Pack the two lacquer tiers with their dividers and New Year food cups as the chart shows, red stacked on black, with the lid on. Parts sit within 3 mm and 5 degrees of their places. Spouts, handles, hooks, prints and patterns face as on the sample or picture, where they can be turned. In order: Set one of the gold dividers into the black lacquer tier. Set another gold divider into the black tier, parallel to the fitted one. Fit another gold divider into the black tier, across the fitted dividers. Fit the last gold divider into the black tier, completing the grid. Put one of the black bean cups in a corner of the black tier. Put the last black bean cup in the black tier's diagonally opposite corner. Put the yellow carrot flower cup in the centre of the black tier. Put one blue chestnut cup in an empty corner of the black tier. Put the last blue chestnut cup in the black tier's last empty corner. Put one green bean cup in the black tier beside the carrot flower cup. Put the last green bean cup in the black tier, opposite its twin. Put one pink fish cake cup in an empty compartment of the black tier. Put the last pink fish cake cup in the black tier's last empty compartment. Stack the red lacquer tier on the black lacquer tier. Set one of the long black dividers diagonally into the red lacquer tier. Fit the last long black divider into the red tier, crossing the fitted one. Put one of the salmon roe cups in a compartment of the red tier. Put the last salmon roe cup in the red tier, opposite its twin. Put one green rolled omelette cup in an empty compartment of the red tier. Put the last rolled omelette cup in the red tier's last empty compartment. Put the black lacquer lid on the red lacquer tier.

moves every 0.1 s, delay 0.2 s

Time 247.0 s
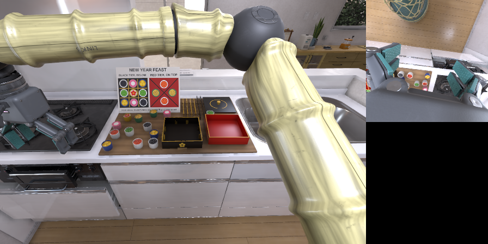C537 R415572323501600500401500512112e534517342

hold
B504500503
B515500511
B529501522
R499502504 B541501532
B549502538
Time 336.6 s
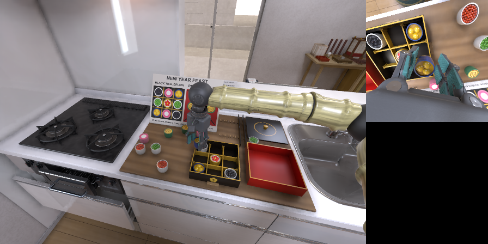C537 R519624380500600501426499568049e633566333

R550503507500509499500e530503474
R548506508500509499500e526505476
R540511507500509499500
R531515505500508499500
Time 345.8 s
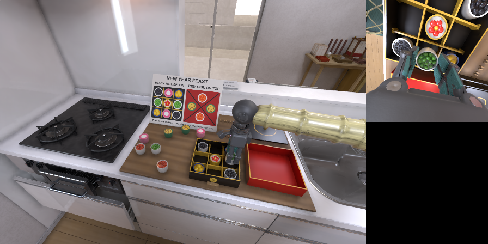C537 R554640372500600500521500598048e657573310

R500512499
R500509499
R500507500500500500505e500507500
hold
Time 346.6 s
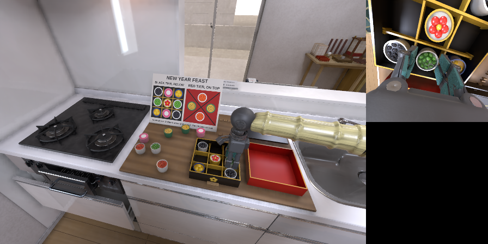C537 R554646372500600500521500598053e657576310

R499494500
R499487500
R497479500
R492473502500500500505
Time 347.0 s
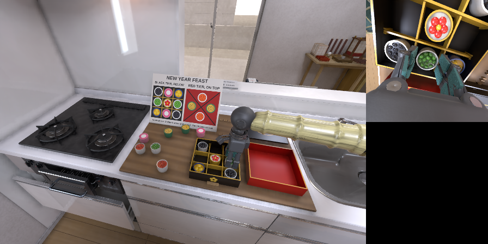C537 R553643372500600500521500598053e657574310

R477472506
R462476510e474491529
R451482513e466493536
R448489514e460494538
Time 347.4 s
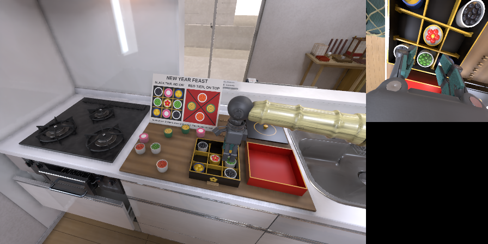C537 R544632375500600500521500598058e650569317

R448493514e459495536
R448495514e459496533
R447497513e456498532
R447499513e454498530
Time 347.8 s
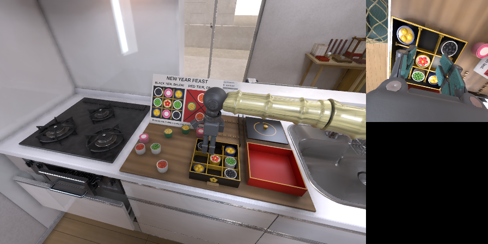C537 R521629381500600500521500598058e632567333

R447500514e453500528
R447501514e454502525
R447502514e452501523
R447503514e450500521
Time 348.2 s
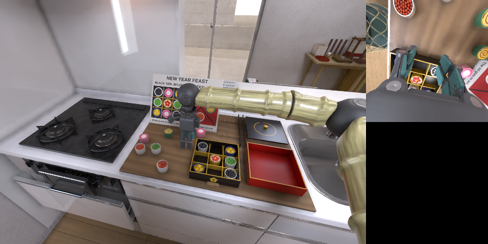C537 R498629386501600499521500598058e611567346

R448504514e452504518
R449507513e451505516
R456511512e458506512
R464514510e465510509
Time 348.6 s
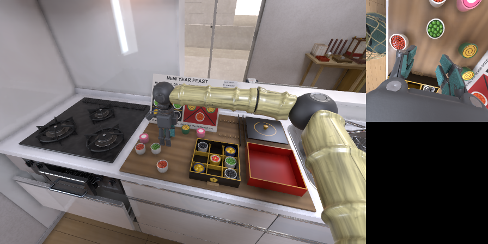C537 R478630392501600499521500598058e595567352

R478514506
R490513503
R498507501
R500502500501500500500
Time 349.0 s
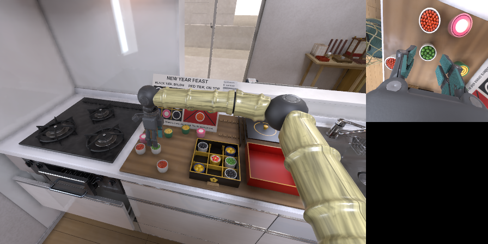C537 R465636395501600500521500598058e579571356

hold
hold
R500505500
R500511501
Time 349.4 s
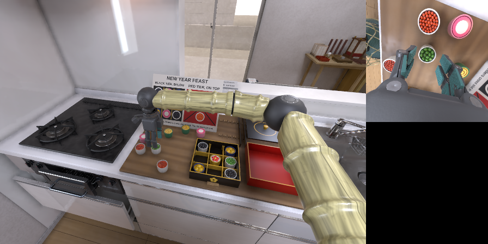C537 R464637395501600501521499598058e578572357

R500517501
R499519500
R500517499
R500513500
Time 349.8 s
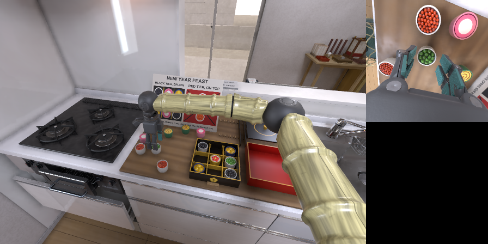C537 R464644395501600500521499598058e578575357

R500507500
R500502500
hold
R500499500500500500489
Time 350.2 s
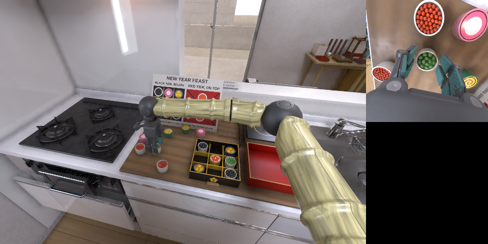C537 R464647395501600501521499598058e578577357

hold
hold
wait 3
R500495500
R500488500
